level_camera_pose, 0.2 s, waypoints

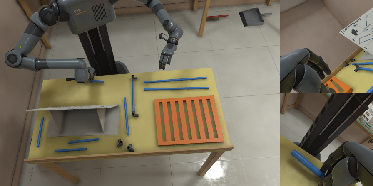R -396 1238 833, 2 100 0, 4 0 100, 7, tips 17 32 124, 24 55 125, 6 54 125, -13 42 58. L 66 1122 833, -21 77 -60, 25 64 72, 32, tips 17 -22 124, 26 -71 125, 6 -70 125, -13 -40 67. Base. Camera 2051, -5 86 50, 100 6 0
R401810458502600500504500600007t500500500i500500500m500500500r500500500 L516780458479577440525564572032t500500500i500500500m500500500r500500500 B500500500

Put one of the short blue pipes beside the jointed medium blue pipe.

R402804458503600503508497600000t503523492i499489496m500489495r500501498
